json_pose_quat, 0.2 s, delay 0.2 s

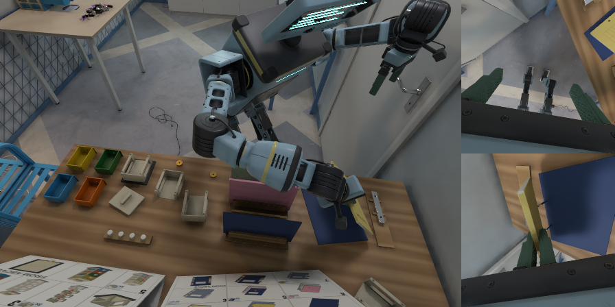R 648 -222 941, 26 60 -75, -41 -64 -65, 7. L 475 99 1115, 0 0 -100, 0 -100 0, 110. Base. Camera 696 -721 1583, -49 40 -78, 62 79 2
{"right": {"position": [0.648, -0.222, 0.941], "rotation": [0.348, -0.903, 0.247, -0.047], "gripper": 0.007}, "left": {"position": [0.475, 0.099, 1.115], "rotation": [0.000, -1.000, 0.000, 0.000], "gripper": 0.110}, "base": [0.000, 0.000, 0.000]}

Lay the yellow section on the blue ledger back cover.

{"right": {"position": [0.649, -0.220, 0.933], "rotation": [0.349, -0.903, 0.247, -0.047], "gripper": 0.000}}
